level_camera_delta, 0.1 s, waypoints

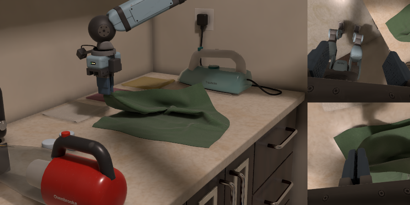R -145 344 1254, 1 100 0, 54 0 84, 2. L 89 -49 814, 0 100 0, -20 0 98, 94. Camera 440, -1 29 96, 100 2 0

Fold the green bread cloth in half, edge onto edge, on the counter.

R493524488500500501501 L500500500
